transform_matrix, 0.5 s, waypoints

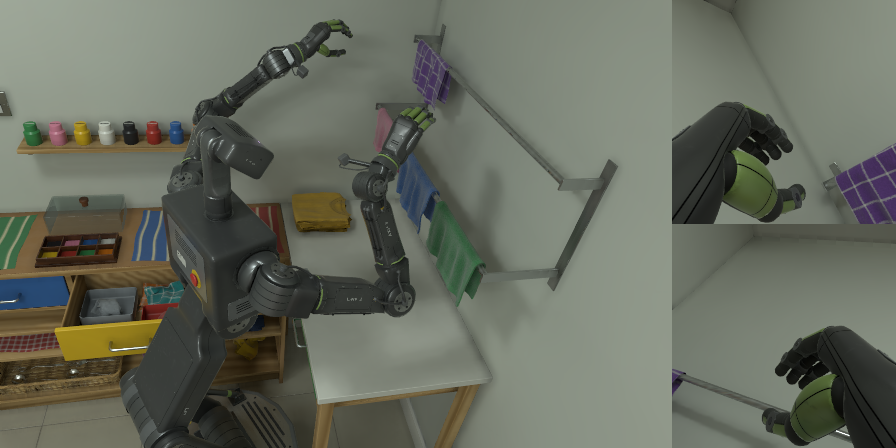R 500 -138 860, 97 23 -9, 9 2 100, 35, tips 15 22 124, 21 72 125, 4 72 125, -12 72 122, -28 75 110. L 586 273 924, 96 -12 -27, -26 3 -96, 35, tips 15 -22 124, 21 -72 125, 4 -72 126, -12 -72 122, -27 -75 110. Base. Camera -385 -872 1383, 53 59 -60, 79 -61 10
right matrix: -0.233 0.089 0.969 0.500 0.973 0.021 0.232 -0.138 0.001 0.996 -0.091 0.860; gripper: 0.035; thumb: 0.015 0.022 0.124; index: 0.021 0.072 0.125; middle: 0.004 0.072 0.125; ring: -0.012 0.072 0.122; little: -0.028 0.075 0.110
left matrix: -0.119 -0.264 0.957 0.586 -0.993 0.028 -0.116 0.273 0.004 -0.964 -0.265 0.924; gripper: 0.035; thumb: 0.015 -0.022 0.124; index: 0.021 -0.072 0.125; middle: 0.004 -0.072 0.126; ring: -0.012 -0.072 0.122; little: -0.027 -0.075 0.110
base: 0.000 0.000 0.000

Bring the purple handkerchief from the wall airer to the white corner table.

right matrix: -0.232 0.089 0.969 0.500 0.973 0.020 0.231 -0.139 0.001 0.996 -0.091 0.860; gripper: 0.036; middle: 0.004 0.071 0.125; little: -0.028 0.074 0.109
left matrix: -0.119 -0.263 0.957 0.586 -0.993 0.028 -0.116 0.272 0.004 -0.964 -0.264 0.924; gripper: 0.036; index: 0.021 -0.071 0.125; middle: 0.004 -0.073 0.126; little: -0.027 -0.074 0.110
base: 0.045 0.006 -0.217
